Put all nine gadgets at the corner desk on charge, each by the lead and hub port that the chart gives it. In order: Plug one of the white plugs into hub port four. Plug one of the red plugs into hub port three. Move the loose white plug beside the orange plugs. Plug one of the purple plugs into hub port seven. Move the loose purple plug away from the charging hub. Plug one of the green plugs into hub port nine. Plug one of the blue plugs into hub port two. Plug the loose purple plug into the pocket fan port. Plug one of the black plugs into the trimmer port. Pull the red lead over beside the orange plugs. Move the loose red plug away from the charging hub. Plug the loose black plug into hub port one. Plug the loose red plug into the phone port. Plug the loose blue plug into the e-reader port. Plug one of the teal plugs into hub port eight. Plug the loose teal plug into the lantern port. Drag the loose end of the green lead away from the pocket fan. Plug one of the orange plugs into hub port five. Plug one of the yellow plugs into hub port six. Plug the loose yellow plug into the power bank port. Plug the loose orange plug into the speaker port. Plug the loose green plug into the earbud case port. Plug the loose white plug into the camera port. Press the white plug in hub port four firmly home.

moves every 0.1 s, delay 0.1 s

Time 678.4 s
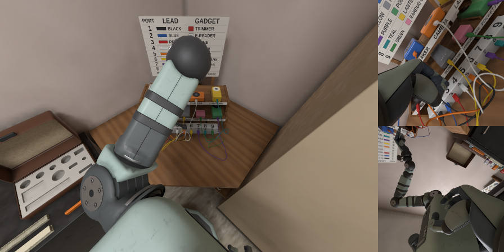C552 R526632240501409541406514532014t515521591i514558592m506536562r491534555e578626159 L483638364501600509481509402000t517463568i515462604m505463562r492466555e499533315 E539552

L513458492499515501500
L514465494500520503500e486475478
L514471495500523503500i500499500e487481483
L516473496500524503500e487484485
L516475495500523503500e488486487
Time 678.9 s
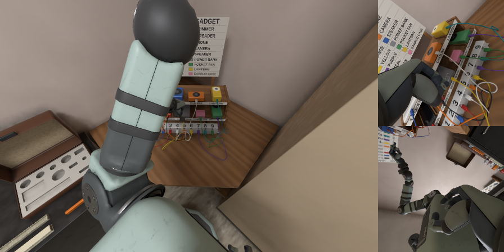C552 R526632241501409541406514532014t515521591i514558592m506536562r491534555e578626159 L491618361500600508450507414000t517463568i515463604m505463562r492466555e492517303 E539552

L516477495501523504500
L517480494501524504500
L518482494501524504500
L516485495502521503500
L513487496502517502500
